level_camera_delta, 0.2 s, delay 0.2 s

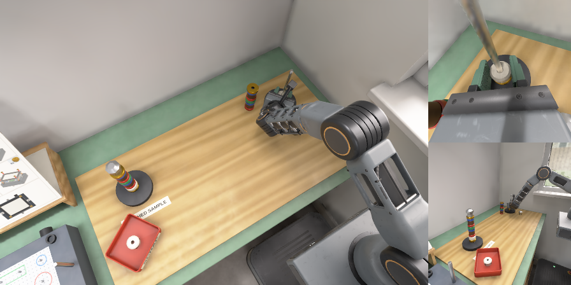R 241 840 582, 38 39 84, 91 0 -41, 38. Base. Camera 1717, -1 91 42, 100 1 0

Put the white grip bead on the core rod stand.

R500500500500500500524 B500500500
